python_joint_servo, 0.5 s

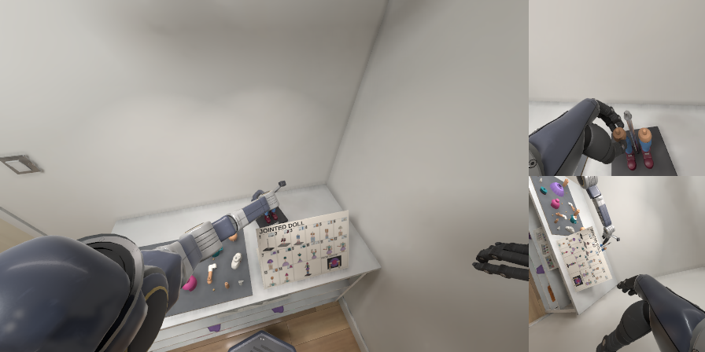R joints 91 65 -45 114 98 -101 -49, 359 -364 554, 30 -17 -94, 51 86 0, 96, tips 15 -12 123, 21 106 124, 4 106 125, -13 107 122, -28 104 102. L joints 16 44 -58 40 -5 -55 111, 670 236 171, 33 -17 -93, -43 -90 1, 19, tips 15 -29 124, 24 -63 125, 6 -64 125, -10 -43 56, -22 -41 51. Torso joints 782. Base. Camera 112 28 909, 69 27 -68, 36 -93 0
right.servo_j([1.593, 1.141, -0.781, 1.987, 1.707, -1.757, -0.860])
right.gripper.move(0.096)
right.move_thumb(0.015, -0.012, 0.123)
right.move_index(0.021, 0.106, 0.124)
right.move_middle(0.004, 0.106, 0.125)
right.move_ring(-0.013, 0.107, 0.122)
right.move_little(-0.028, 0.104, 0.102)
left.servo_j([0.282, 0.763, -1.008, 0.705, -0.092, -0.954, 1.942])
left.gripper.move(0.019)
left.move_thumb(0.015, -0.029, 0.124)
left.move_index(0.024, -0.063, 0.125)
left.move_middle(0.006, -0.064, 0.125)
left.move_ring(-0.010, -0.043, 0.056)
left.move_little(-0.022, -0.041, 0.051)
torso.move(0.782)
base.move(0.000, 0.000, 0.000)

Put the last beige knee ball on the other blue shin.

left.servo_j([0.271, 0.771, -1.002, 0.687, -0.083, -0.943, 1.942])
left.gripper.move(0.004)
left.move_thumb(0.016, -0.043, 0.120)
left.move_index(0.023, -0.055, 0.123)
left.move_middle(0.006, -0.058, 0.123)
left.move_little(-0.021, -0.041, 0.051)
